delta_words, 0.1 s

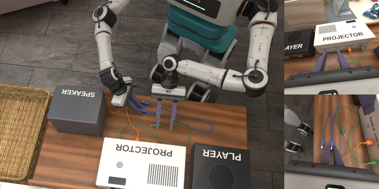R -24 1237 536, 44 89 -15, -32 0 -95, 13. L 81 1140 420, -9 68 -72, -99 0 12, 43. Base. Camera 1258, -1 90 44, 100 1 0

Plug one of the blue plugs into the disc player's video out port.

R right 0 close 13 B500500500
